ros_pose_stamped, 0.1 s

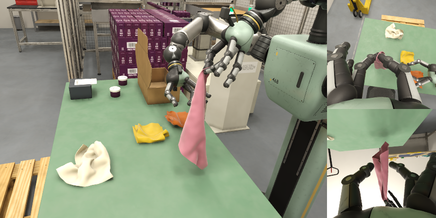R 533 -60 180, 6 83 -55, -100 7 -1, 35, tips 0 -27 145, 23 103 129, 0 26 146, -23 101 131. L 539 120 379, 70 6 -71, 8 -100 0, 0, tips 0 1 142, 23 -77 145, 0 -9 149, -23 -78 145. Base. Camera 836 689 587, -26 -84 -48, -96 27 4
right_pose: {position: {x: 0.5333, y: -0.0603, z: 0.1800}, orientation: {x: -0.600, y: 0.643, z: 0.322, w: 0.350}}
right_gripper: {position: 0.0349}
right_thumb: {thumb_x: 0.0000, thumb_y: -0.0270, thumb_z: 0.1449}
right_index: {index_x: 0.0230, index_y: 0.1030, index_z: 0.1287}
right_middle: {middle_x: 0.0000, middle_y: 0.0256, middle_z: 0.1464}
right_ring: {ring_x: -0.0230, ring_y: 0.1010, ring_z: 0.1307}
left_pose: {position: {x: 0.5391, y: 0.1196, z: 0.3789}, orientation: {x: -0.924, y: -0.037, z: -0.381, w: 0.016}}
left_gripper: {position: 0.0000}
left_thumb: {thumb_x: 0.0000, thumb_y: 0.0013, thumb_z: 0.1419}
left_index: {index_x: 0.0230, index_y: -0.0775, index_z: 0.1447}
left_middle: {middle_x: 0.0000, middle_y: -0.0085, middle_z: 0.1490}
left_ring: {ring_x: -0.0230, ring_y: -0.0778, ring_z: 0.1447}
base: {forward: 0.0000, left: 0.0000, turn_left: 0.000}

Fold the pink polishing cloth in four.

right_pose: {position: {x: 0.5331, y: -0.0477, z: 0.1796}, orientation: {x: -0.564, y: 0.657, z: 0.322, w: 0.383}}
right_gripper: {position: 0.0371}
right_thumb: {thumb_x: 0.0000, thumb_y: -0.0278, thumb_z: 0.1449}
right_index: {index_x: 0.0230, index_y: 0.1029, index_z: 0.1288}
right_middle: {middle_x: 0.0000, middle_y: 0.0262, middle_z: 0.1463}
right_ring: {ring_x: -0.0230, ring_y: 0.1032, ring_z: 0.1285}
left_pose: {position: {x: 0.5391, y: 0.1194, z: 0.3790}, orientation: {x: -0.924, y: -0.037, z: -0.381, w: 0.016}}
left_thumb: {thumb_x: 0.0000, thumb_y: -0.0204, thumb_z: 0.1281}
left_middle: {middle_x: 0.0000, middle_y: 0.0359, middle_z: 0.1162}
left_ring: {ring_x: -0.0230, ring_y: -0.0782, ring_z: 0.1447}
base: {forward: 0.0001, left: -0.0001, turn_left: 0.000}
